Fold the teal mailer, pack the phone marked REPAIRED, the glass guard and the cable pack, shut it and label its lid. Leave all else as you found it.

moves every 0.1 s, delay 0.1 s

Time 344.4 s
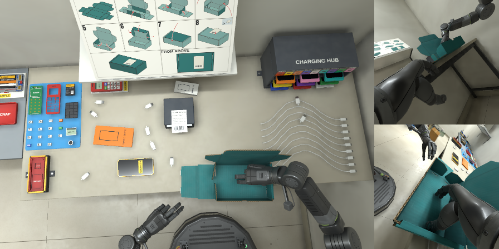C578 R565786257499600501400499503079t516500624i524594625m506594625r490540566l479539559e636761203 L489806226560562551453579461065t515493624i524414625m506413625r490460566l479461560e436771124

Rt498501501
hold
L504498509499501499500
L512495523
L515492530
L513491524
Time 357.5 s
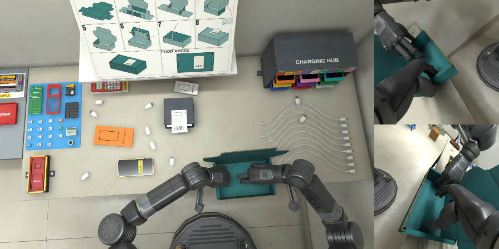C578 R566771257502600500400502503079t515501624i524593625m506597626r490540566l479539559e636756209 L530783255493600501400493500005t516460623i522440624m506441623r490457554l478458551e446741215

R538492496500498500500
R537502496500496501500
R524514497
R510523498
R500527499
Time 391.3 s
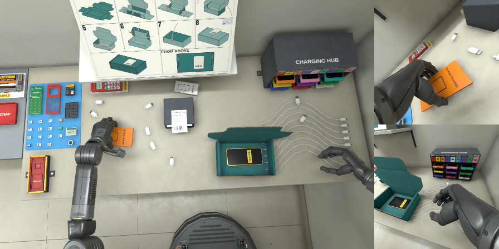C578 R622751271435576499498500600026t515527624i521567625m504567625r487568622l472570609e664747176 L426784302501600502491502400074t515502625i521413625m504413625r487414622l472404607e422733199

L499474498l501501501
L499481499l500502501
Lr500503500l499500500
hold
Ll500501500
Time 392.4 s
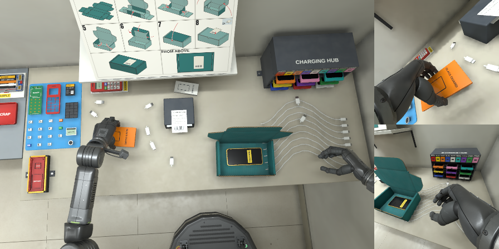C578 R622751271435576499498500600026t515527624i521567625m504567625r487568622l472570609e664747176 L432776299501600502491502400074t515502625i521413625m504413625r488415622l472411609e419730197

L548494480e496499494
L551494480e498499498
L554493479500499500500e501500502
L555493480500498500500
L557492480500498500500
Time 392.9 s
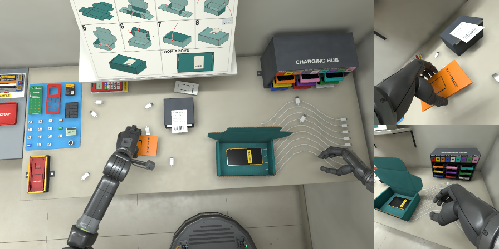C578 R622751271435576499498500600026t515527624i521567625m504567625r487568622l472570609e664747176 L455774290501600503492503400074t515502625i521413625m504413625r488415622l472411609e418730194

L559492481
L560491481499498500500
L561490482
L562489482500498500500e526503526
L561489483500498500500
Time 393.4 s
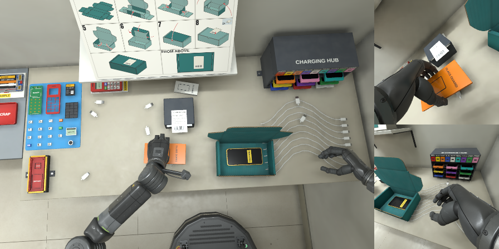C578 R622751271435576499498500600026t515527624i521567625m504567625r487568622l472570609e664747176 L484770282500600502495502400074t515502625i521413625m504413625r488415622l472411609e425733202

L562488484
L562490487499498499500
L561492490
L560494493500498500500e548500528
L558495495e550497525
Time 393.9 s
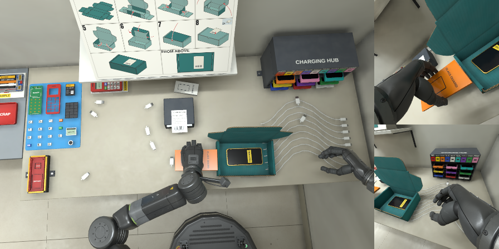C578 R622751271435576499498500600026t515527624i521567625m504567625r487568622l472570609e664747176 L513765275501600502498502400074t515502625i521413625m504413625r488415622l472411609e442735216

L556495498501498500500e550496521
L554496498
L553496500
L550497501
L546497502
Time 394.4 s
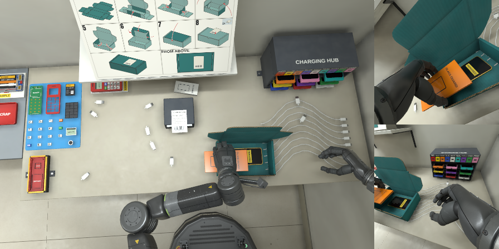C578 R622751271435576499498500600026t515527624i521567625m504567625r487568622l472570609e664747176 L541764275500600502501502400074t515502625i521413625m504413625r488415622l472411609e466734225

L542498502
L532498502
L517498501
L504498500
hold
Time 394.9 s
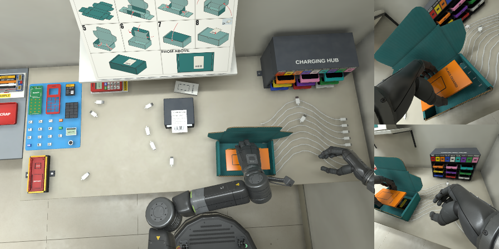C578 R622751271435576499498500600026t515527624i521567625m504567625r487568622l472570609e664747176 L559763276500600502500502400074t515502625i521413625m504413625r488415622l472411609e483733228

hold
hold
hold
hold
hold
hold
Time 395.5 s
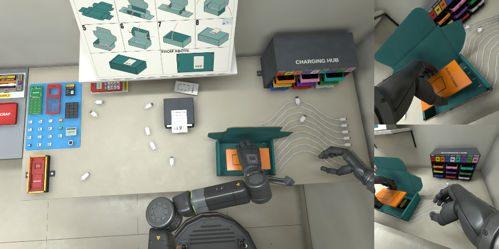C578 R622751271435576499498500600026t515527624i521567625m504567625r487568622l472570609e664747176 L559763276501600503500503400074t515502625i521413625m504413625r488415622l472411609e483733228

L499502501e501497501
L499507503
L499513504
L499517502
L499519501
L499519500
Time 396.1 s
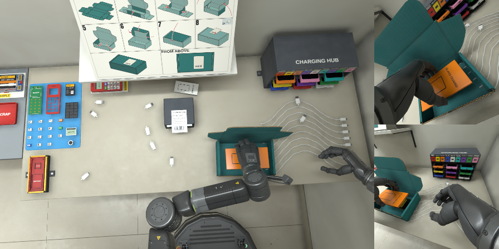C578 R622751271435576499498500600026t515527624i521567625m504567625r487568622l472570609e664747176 L559768278501600502500502400074t515502625i521413625m504413625r488415622l472411609e483734227

L499519499t500484501m501506500r499502500l500499500
L499519498
L499519499
L499518499
L499514499
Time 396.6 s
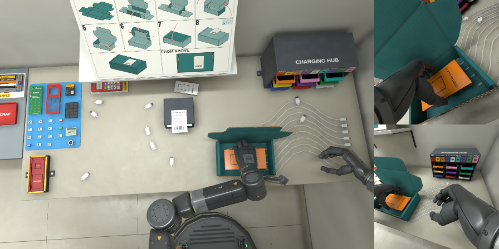C578 R622751271435576499498500600026t515527624i521567625m504567625r487568622l472570609e664747176 L559778278501600503500503400074t515502625i521413625m504413626r487416622l472411609e483739225

L500510498
L499506499
L499504499
L499502499
hold
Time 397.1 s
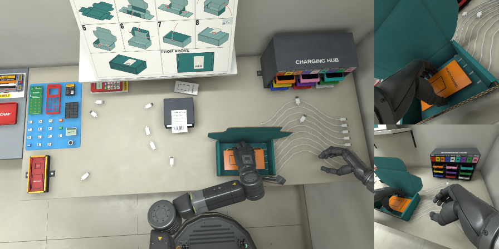C578 R622751271435576499498500600026t515527624i521567625m504567625r487568622l472570609e664747176 L559783278501600503500503400074t515502625i521413625m504413626r487416622l472411609e483742224

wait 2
Lt500492501i500504500m500503500
Lt500501500i500501500m500501500r500501500l500499500
Li500499500m500499500r500499500
Lt500501500i500498500m500498500r500498500l500498499
Lt500501500i500497500m500497500r500496500l500498499
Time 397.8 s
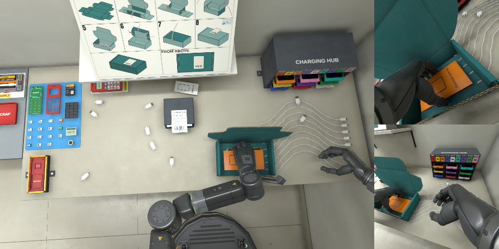C578 R622751271435576499498500600026t515527624i521567625m504567625r487568622l472570609e664747176 L559783278500600503500503400077t515505624i521413625m504413626r487416621l472411609e483742224

Lt500502500i500497500m500497500r500496500l500497499
Lt500504500i500491500m500491500r500490500l500492497
Lt500503500m500491499r501489500
L499499499t501500500l500495498
Lt500497500
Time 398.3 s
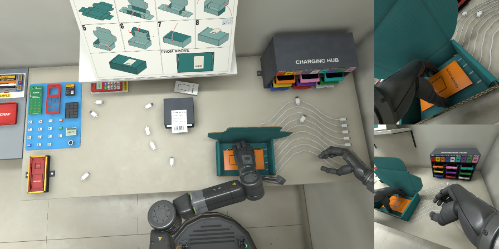C578 R622751271435576499498500600026t515527624i521567625m504567625r487568622l472570609e664747176 L559783278501600503500503400090t514509624i521403626m504404626r487405622l472403606e483742224

Lt500496500
Lt500498500r500499500
L499496500l500499500
L499492500m499499500
L499481499e502488506
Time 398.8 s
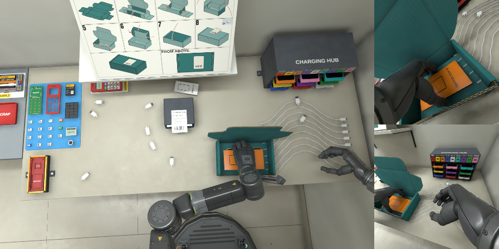C578 R622751271435576499498500600026t515527624i521567625m504567625r487568622l472570609e664747176 L559783278501600503500503400088t515505624i521402625m504402625r488401622l472402606e483742224

L499467498
L499458497
L499459494
L499470493m501500500
L499484496
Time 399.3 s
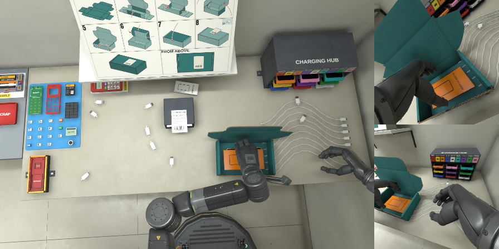C578 R622751271435576499498500600026t515527624i521567625m504567625r487568622l472570609e664747176 L559768276501600503500503400089t515505624i521402625m503401625r488401622l472403606e483735227

hold
hold
hold
L499499498
R499499497 L499499497 B501500500
R499499495 L499499496 B503500500
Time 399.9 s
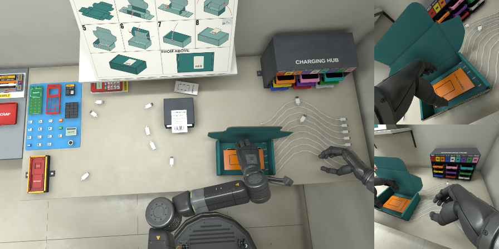C578 R622751271435576499498500600026t515527624i521567625m504567625r487568622l472570609e664747176 L559766276501600503500503400089t515505624i521402625m504401625r488401622l472403606e483733228

R499499494 L499499494 B505500500
R499498493 L499500492 B507500500
R499499490 L500500489 B509500500
R500499487 L500499488 B511500499
R500499486 L500499486 B513500499
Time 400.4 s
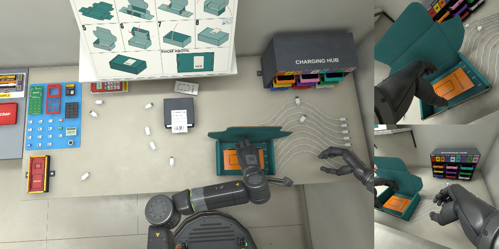C578 R622751271435576499498500600026t515527624i521567625m504567625r487568622l472570609e665747176 L559766276501600503500503400089t515505624i521402625m504401625r488401622l472403606e482734230

R500498485 L499499484 B514500499
R499499484 L499499484e499500500 B515500500
R499499482 L499499483 B516500500
R499499481 L500498482 B517500500
R500499482 L500500481 B517500499
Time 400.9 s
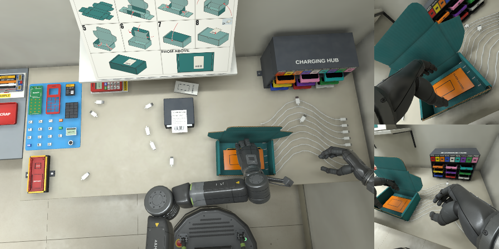C578 R622751271435576499499500600026t515527624i521567625m504567625r487568622l472570609e665748177 L559765276501600503500503400089t515505624i521402625m504401625r488401622l472403606e481735237

R500498482 L500499482 B516500499
R499498481 L499499481 B516500500
R499498481 L499499481 B516500500
R499499483 L499499482 B516500500
R500499485 L500499485 B514500499
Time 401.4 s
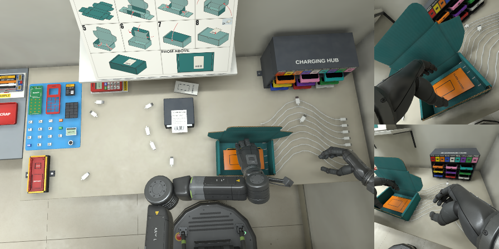C578 R622751270435576499499500600026t515527624i521567625m504567625r487568622l472570609e663751178 L559766276501600503500503400089t515505624i521402625m504401625r488401622l472403606e481737245

R500499487 L500499486 B512499500
R499499487 L500499487 B511499500
R499499489 L500499488 B509500500
R499499491 L500499492 B507500499
R499498494 L498499494 B505500500
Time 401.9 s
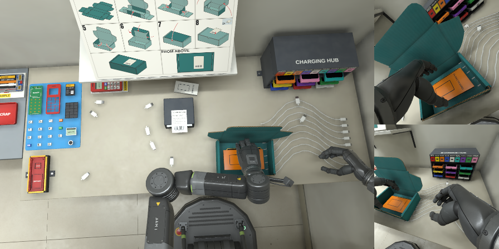C578 R622751271435576499499500600026t515527624i521567625m504567625r487568622l472570609e662754179 L559766276501600503500503400089t515505624i521402625m504401625r488401622l472403606e481739251

R499498495 B503500500
L499499498
hold
hold
hold
